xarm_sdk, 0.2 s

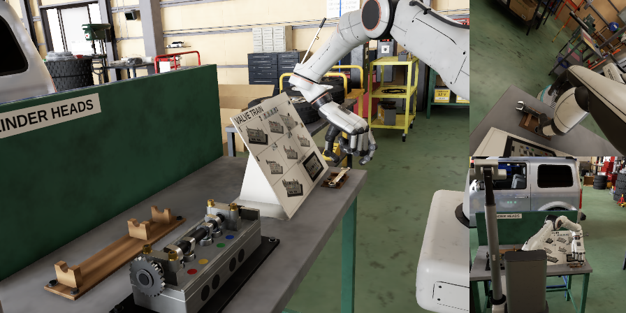R 445 -496 65, 1 0 -100, -100 2 -1, 37, tips 21 26 165, 21 106 166, 9 62 105, -14 58 94, -30 56 84. Base. Camera 151 724 476, 48 -83 -29, -87 -48 -6
arm.set_servo_cartesian([444.6, -495.7, 64.6, -179.3, -0.2, -91.2])
arm.set_gripper_position(228)
arm.move_thumb(20.7, 26.2, 165.3)
arm.move_index(21.3, 106.2, 166.4)
arm.move_middle(9.2, 61.9, 105.0)
arm.move_ring(-14.1, 57.5, 93.9)
arm.move_little(-30.5, 55.6, 84.5)
base.move(0.0, 0.0, 0.0)

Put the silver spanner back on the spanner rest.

arm.set_servo_cartesian([417.5, -494.0, 99.7, -179.7, -0.1, -91.3])
arm.set_gripper_position(230)
arm.move_thumb(18.8, 26.6, 165.0)
arm.move_index(20.8, 106.9, 167.4)
arm.move_middle(9.1, 62.2, 104.4)
arm.move_ring(-14.1, 57.5, 94.1)
arm.move_little(-30.1, 55.6, 84.5)
